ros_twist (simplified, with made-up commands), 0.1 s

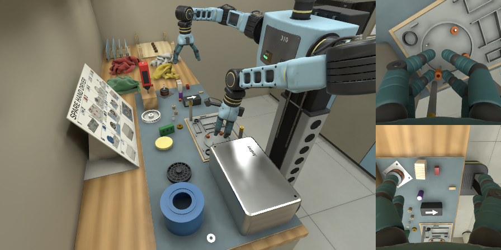R 371 -395 1043, -1 0 -100, -100 1 1, 112, tips 19 -66 131, 19 66 131, -19 66 131, -19 -66 131. L 385 126 942, 17 -7 -98, -47 -88 -2, 8, tips 19 12 131, 19 -12 131, -19 -12 131, -19 12 131. Base. Camera 655 659 1440, -20 -76 -62, -96 28 -3

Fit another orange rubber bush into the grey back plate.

right_twist: {linear: {x: 0.000, y: 0.000, z: 0.000}, angular: {x: 0.00, y: 0.00, z: 0.00}}
right_gripper: {position: 0.112}
right_thumb: {thumb_x: 0.000, thumb_y: 0.000, thumb_z: 0.000}
right_index: {index_x: 0.000, index_y: 0.000, index_z: 0.000}
right_middle: {middle_x: 0.000, middle_y: 0.000, middle_z: 0.000}
right_ring: {ring_x: 0.000, ring_y: 0.000, ring_z: 0.000}
left_twist: {linear: {x: -0.024, y: -0.008, z: -0.035}, angular: {x: -0.01, y: -0.08, z: -0.56}}
left_gripper: {position: 0.008}
left_thumb: {thumb_x: 0.000, thumb_y: 0.000, thumb_z: 0.000}
left_index: {index_x: 0.000, index_y: 0.000, index_z: 0.000}
left_middle: {middle_x: 0.000, middle_y: 0.000, middle_z: 0.000}
left_ring: {ring_x: 0.000, ring_y: 0.000, ring_z: 0.000}
cmd_vel: {linear: {x: 0.000, y: 0.000}, angular: {z: 0.00}}
